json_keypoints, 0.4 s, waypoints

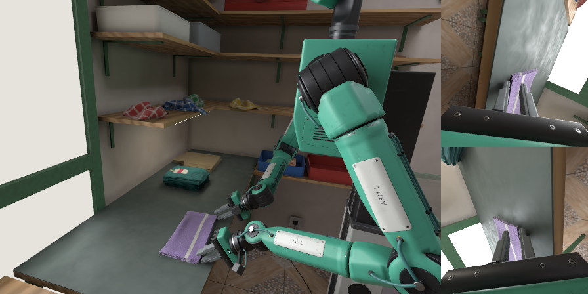R 406 -20 824, 82 13 -56, -56 -4 -83, 18. L 362 233 824, 82 9 -56, 55 12 82, 19. Base. Camera 96 839 1387, 34 -90 -28, -93 -36 5
{"right": {"points": [307.6, -35.9, 891.1, 416.7, -19.2, 840.3, 395.4, -20.8, 808.5]}, "left": {"points": [263.3, 222.5, 892.1, 372.5, 235.4, 840.4, 351.1, 230.6, 808.4]}, "base": [0.0, 0.0, 0.000]}

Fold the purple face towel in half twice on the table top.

{"right": {"points": [296.0, -35.5, 918.0, 401.1, -19.4, 858.5, 374.3, -21.7, 825.7]}, "left": {"points": [254.4, 223.5, 920.0, 359.2, 235.6, 859.1, 332.9, 229.9, 827.1]}}
